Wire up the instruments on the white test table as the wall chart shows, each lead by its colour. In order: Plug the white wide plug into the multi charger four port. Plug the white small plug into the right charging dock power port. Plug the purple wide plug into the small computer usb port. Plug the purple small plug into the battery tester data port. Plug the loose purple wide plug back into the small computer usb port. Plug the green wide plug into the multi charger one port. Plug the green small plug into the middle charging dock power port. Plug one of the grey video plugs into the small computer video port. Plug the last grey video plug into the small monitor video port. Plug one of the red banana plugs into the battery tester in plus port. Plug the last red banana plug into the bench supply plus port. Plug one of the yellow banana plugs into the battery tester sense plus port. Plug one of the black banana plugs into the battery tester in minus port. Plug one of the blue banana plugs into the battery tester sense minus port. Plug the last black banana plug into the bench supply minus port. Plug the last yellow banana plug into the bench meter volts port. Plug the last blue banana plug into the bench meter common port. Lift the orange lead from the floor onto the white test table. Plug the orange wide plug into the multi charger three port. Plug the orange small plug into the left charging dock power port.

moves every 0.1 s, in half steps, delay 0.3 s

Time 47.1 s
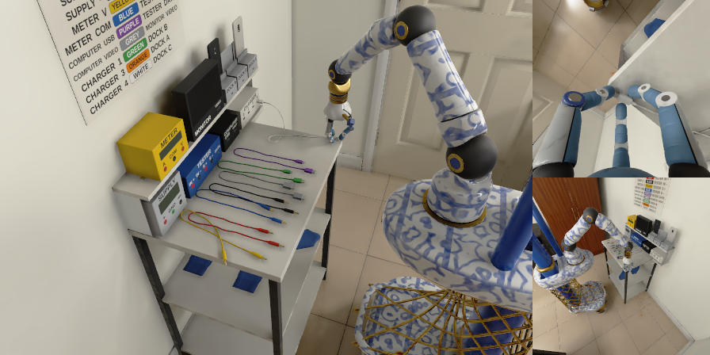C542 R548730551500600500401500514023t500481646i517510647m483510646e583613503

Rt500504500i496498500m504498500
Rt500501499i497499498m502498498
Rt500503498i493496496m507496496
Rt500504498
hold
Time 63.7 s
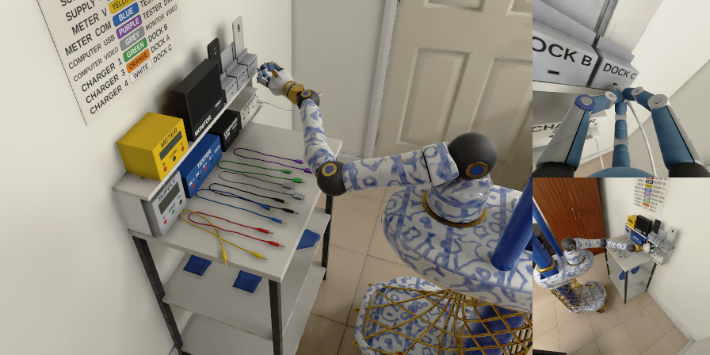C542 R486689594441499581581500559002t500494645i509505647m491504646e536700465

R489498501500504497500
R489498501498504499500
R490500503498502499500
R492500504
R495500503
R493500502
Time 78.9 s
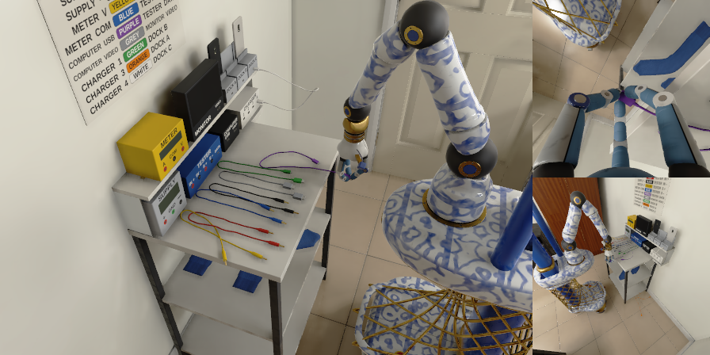C542 R553730500500600500407500537011t500489645i514506646m487505646e577597468

Rm507499497
hold
hold
hold
hold
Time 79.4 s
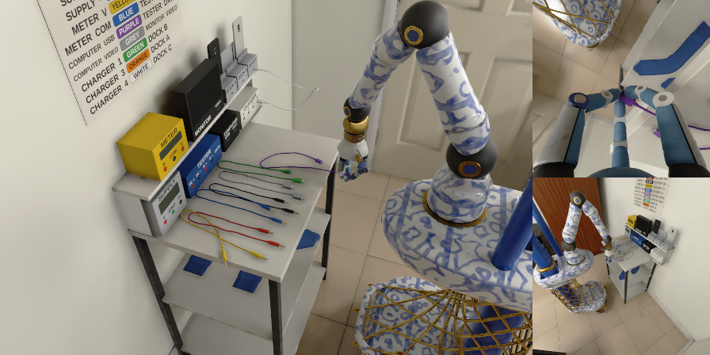C542 R553730500500600500407500537011t500489645i514506646m487505646e577597468

hold
hold
hold
hold
hold
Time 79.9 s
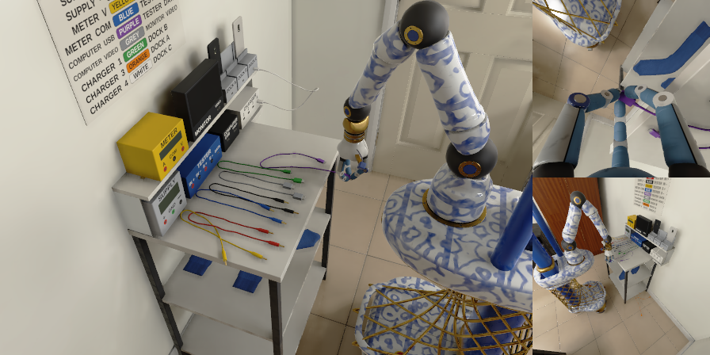C542 R553730500500600500407500537011t500489644i514506646m487505646e577597468

hold
hold
hold
hold
hold
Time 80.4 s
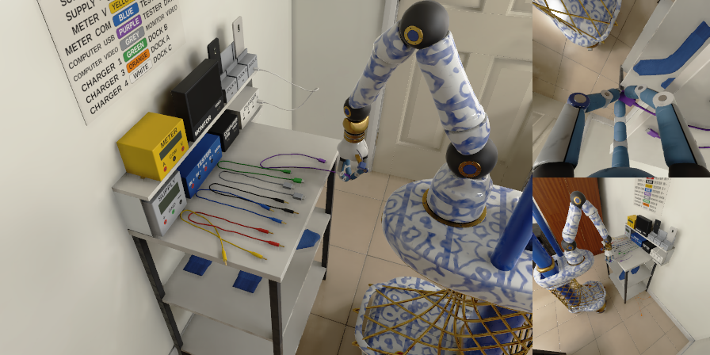C542 R553730500500600500407500537011t500489644i514506646m487505646e577597468

R500498500i496499498m505499498
R497498500500500503500i499500500m501500500
Rt500499500i501500500m499500500
R496498502502500504500t500498500i501501500m499501500
R492494504503500505500t500497500i502501499m498501499
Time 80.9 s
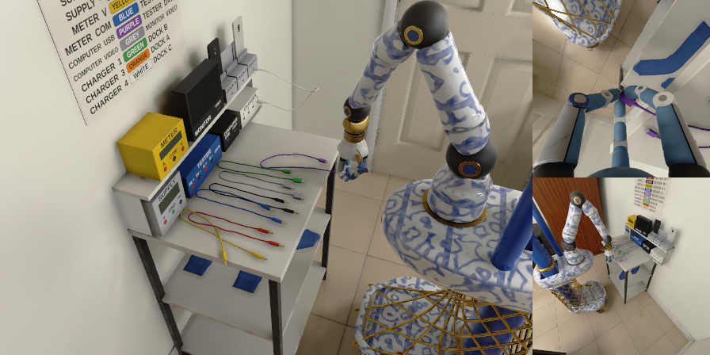C542 R553730500500600500407500537012t500489644i515506646m487505646e577597468

R491492505504502508500t500497500i502502500m498502500
R486492504503502512500t500494501i504503500m495504500
R482490506506500515500t500493502i503503501
R482490506506500515500t500494502i502503501m497503501
R485490506504500514500t500496501
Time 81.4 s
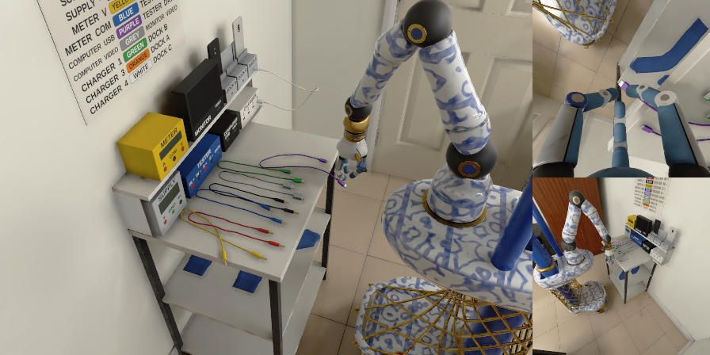C542 R552729501496600502407495537017t500486644i517507646m484506646e579596468

R491494505504500508500m500502500
Rm500501500
hold
hold
hold
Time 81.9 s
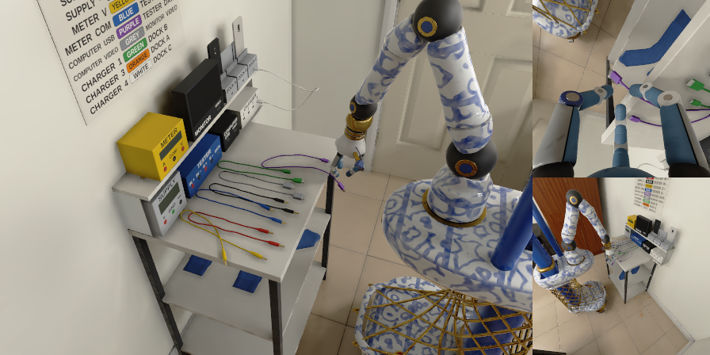C542 R547727503485599506409484537028t500478646i520511647m480510647e583594469

hold
hold
hold
hold
R500502500
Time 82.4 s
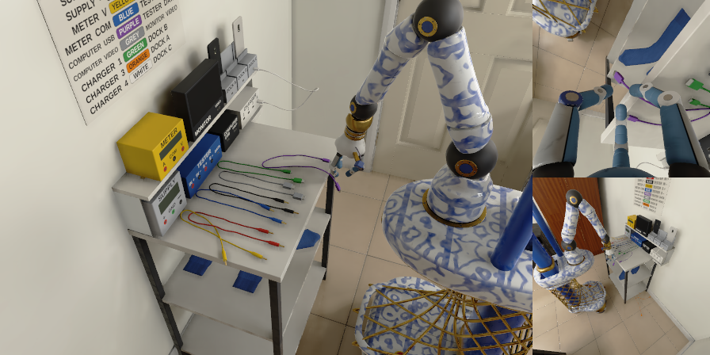C542 R547727503484599507409483537029t500478646i520511647m480511647e584594469

R502512501499496502500
R502524501499490504500
R502536504499486504500
R500542503498486506500
R496544502498488506500
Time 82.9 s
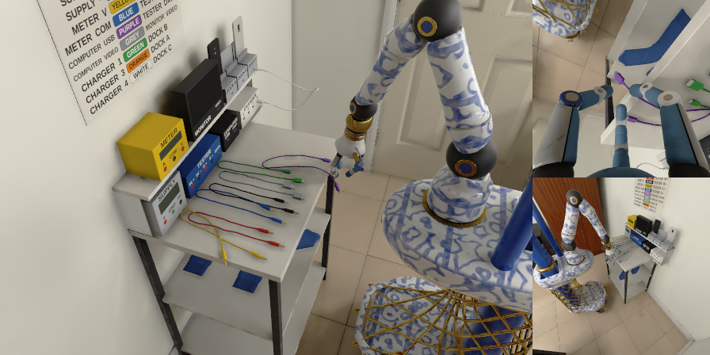C542 R547728503484598506408483536029t500478646i520511647m480511647e583595471

R496544502498490503500
R494538501499494502500
R495530503
R496520502
R497512500
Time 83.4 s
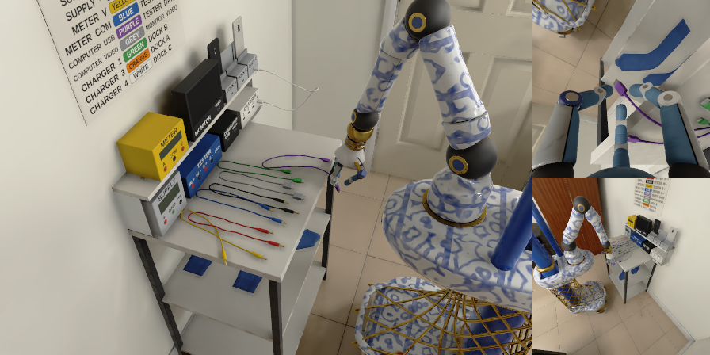C542 R547739503480598503406480526029t500478646i520511647m480511647e583601487

R500506500
R500502500
hold
hold
R500500500502502501500t500505500i495498500m505498500
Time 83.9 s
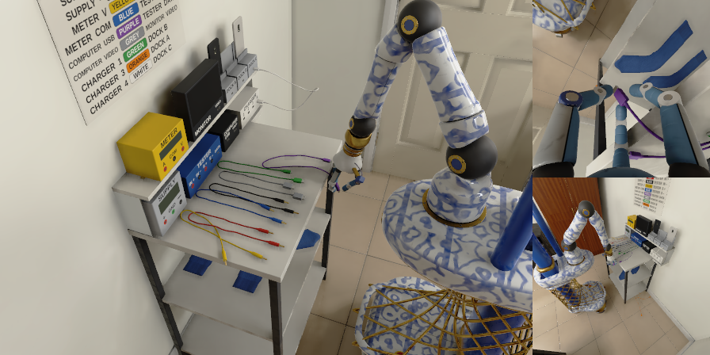C542 R546744504479598502405479525029t500478646i520511647m480511647e582605493

R499500502503504502500
Rt500505500i495498500m505497500
Rt500505500i495497500m505497500
Rt500505500i495497500m505497500
Rt500505500i500500499m501500499
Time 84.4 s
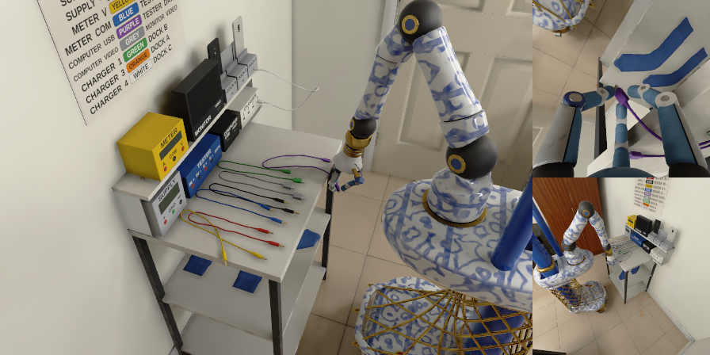C542 R545744504478597504406478526021t500482646i516509647m484510647e583606493

Rt500505500i500501499
Rt500505500
Rt500501499i496498498m504498498
Rt500503497i491495496m509495496
Ri490494495m509494496
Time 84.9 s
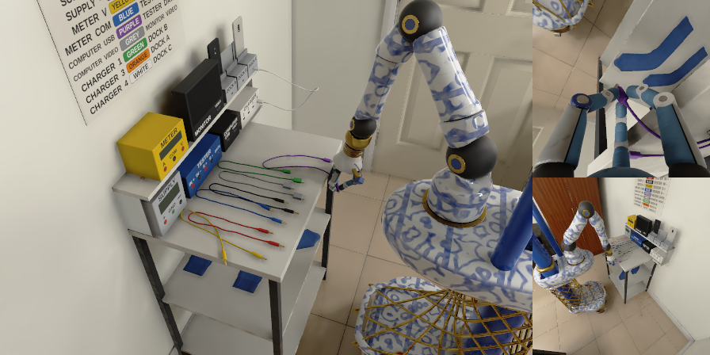C542 R545744504478597504406478527014t500489647i515509647m485509647e583606494

Ri491496497m508496497
hold
Ri492498497m508498497
hold
hold
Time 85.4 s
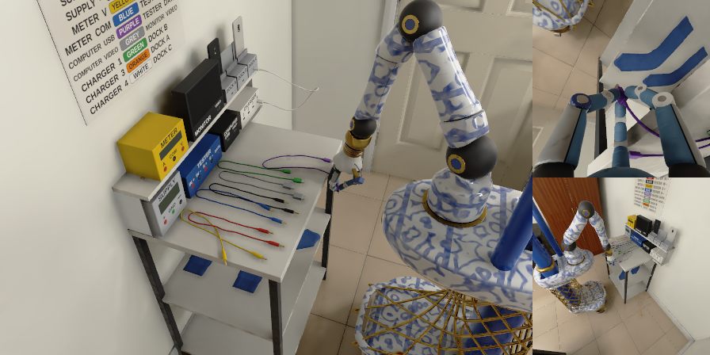C542 R545744504478597504406478527011t500490645i514507647m486506646e583606494

R502496501498500499500t500508497i486494493m514495493
R503490500496502499500t500513494i480491488m521491488
R508480496487510497500t500513493i479490487m522490487
R519468492477518497500i478490486e505478468
R530452488470532496500e514468457
R535438485467546497500t500510494m521491487
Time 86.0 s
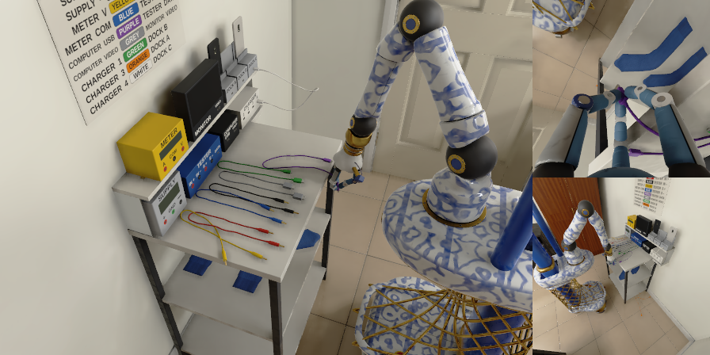C542 R546743504479598502406479528009t500492645i513506646m487506646e583605492

R531432487466556498500i478491487m522491487
R519432489466562501500
R502436497468566505500
R488440503470568509500
R474446510473568512500
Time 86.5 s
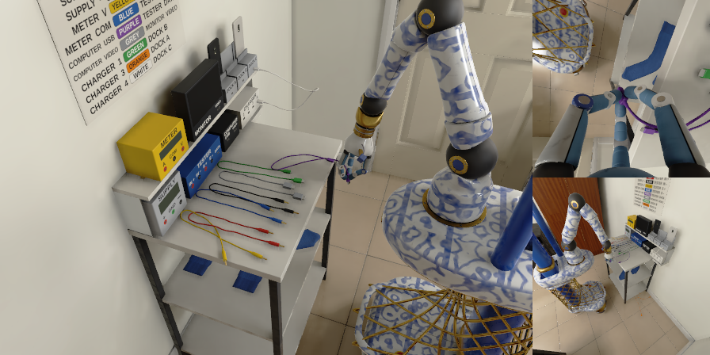C542 R553728500477596483424493564008t500492645i513506646m487506646e588597482

R461452517472568513500
R447460522472566513500
R438468530472566516500i477492486m522492487
R430474534472566516500
R422480537471564518500
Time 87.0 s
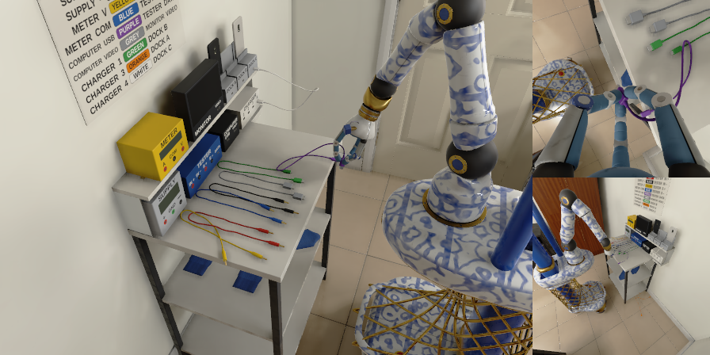C542 R548715501459589478468509594008t500492645i513506646m487506646e596592475

R415488540469564516500
R409496543469564516500
R408500545469564516500
R407504543468562518500i477492486m523493486
R407508543468560518500
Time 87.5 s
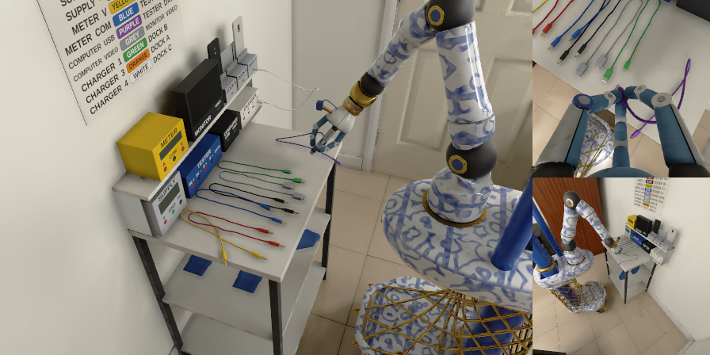C542 R525708512436576487527538589008t500492645i513506646m487506646e593594479

R407512543466558517500
R408514542469554516500
R411518541471552518500
R412522540471548518500
R413528538472546516500t500509495i477493486m522493487
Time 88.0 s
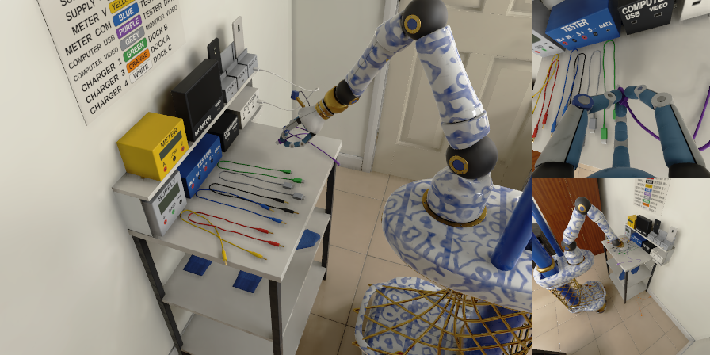C542 R500709523424564503557566549008t500493645i513506646m487507646e583601487

R417534536475544518500
R420540533478542518500
R428538529482538519500
R441534522486530517500
R459526516490522513500
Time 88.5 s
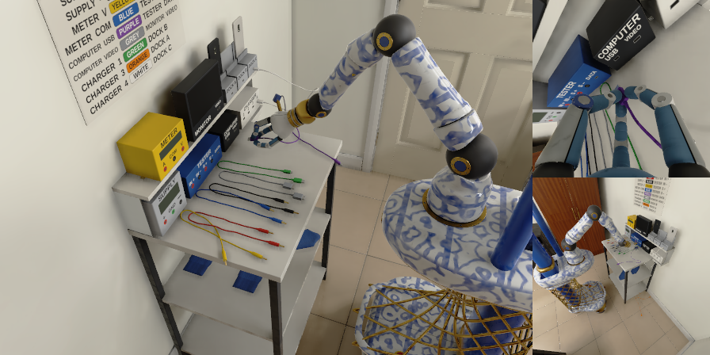C542 R477715534419555519557582504008t500493645i513506646m487507646e569614493

R474518510494516508500t500508496i476494486m523493487
R486510504
hold
R500500500502502501500
hold
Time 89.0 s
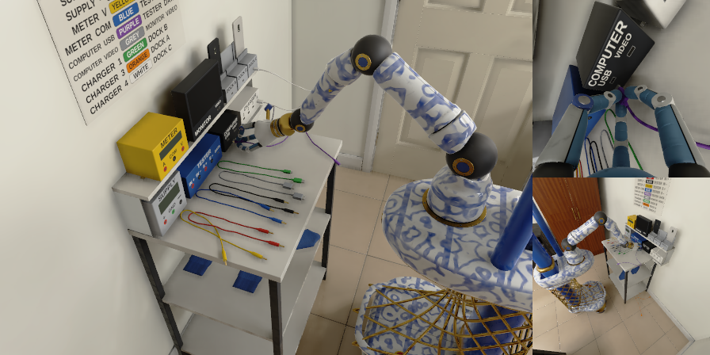C542 R465722539418549531546587484008t500492645i513507646m487507646e558626493

hold
Rt500507496m523493486
hold
R497500500
R492500504499500504500
R489500507499498507500
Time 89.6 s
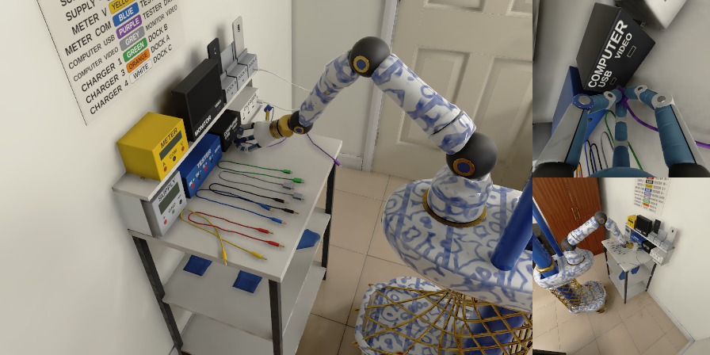C542 R465722539418548532545588484008t500492645i513507646m487507646e556626492

R488500508499498507500
R489500507
R489500504500500503500
R489500504m524494486
R489500504
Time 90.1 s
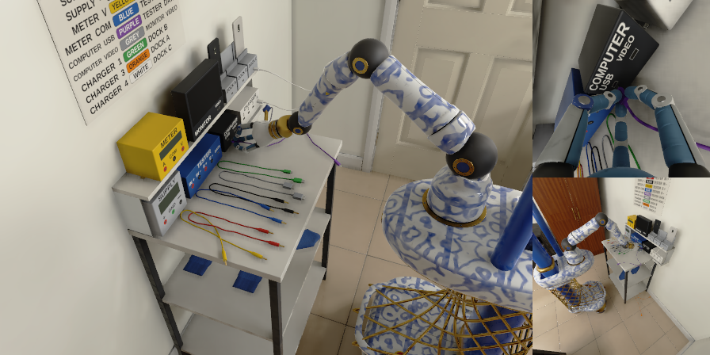C542 R463722541416545531542589484008t500492645i513507646m487507646e556628494

R490498503t500506497i475494486
R493498502
hold
Ri475494485
hold
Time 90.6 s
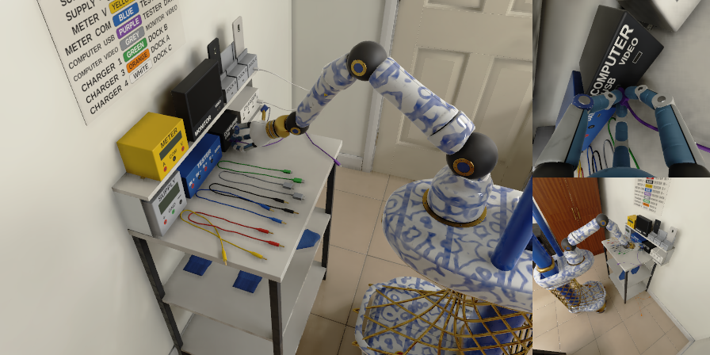C542 R461722541416545531542589484008t500493644i513507646m488508646e555630495

R493498502t500511493i467488475m533486475
R489498504t500513492i465486473m535485473
R485498506m535485473
R482498506i466488475m533487475
R482498506t500511494
Rt500509495
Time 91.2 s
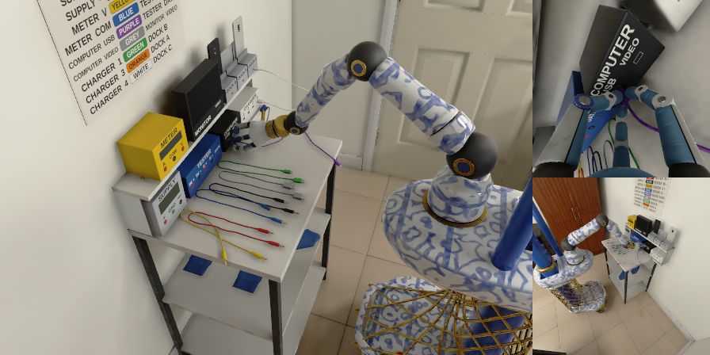C542 R460722542416545531542589484007t500494644i513507646m488508646e555630495

Rt500507496
Rt500506497m534487475
Ri466488474
R489498504500500497500
R486496504496500492500
R485494506494502485500t500505497m534488474
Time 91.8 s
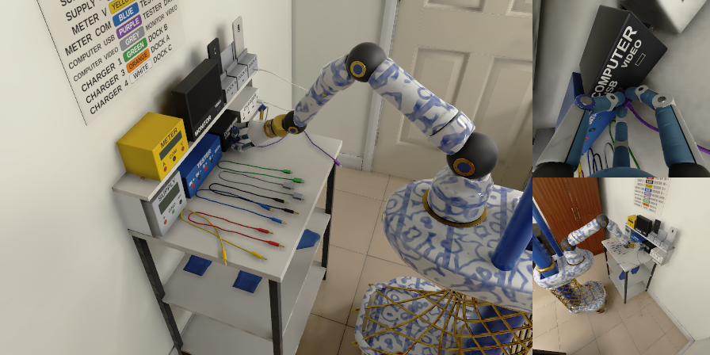C542 R459722542416545531542589483005t500497642i513508646m488508646e555631495

R485494506492502484500
R488496506496502486500t500505498i465488474m535488474
R491496505t500504498
hold
hold
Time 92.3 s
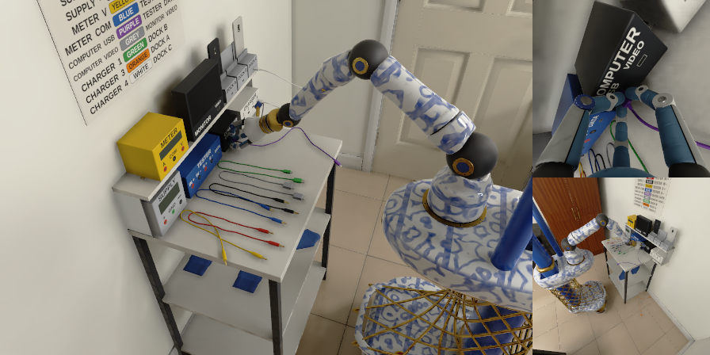C542 R458721542422555529551584479005t500497642i512508646m487508646e556629495

R495500503t500502499i481492489m519492489
R497500500t500500501i499500500m501500500
R500500500t500499500i501500500m500501500
R500502500t500498500i501501500m499501500
R503500500t500497499i501501499
R507498498t500497500i501501499m499501499
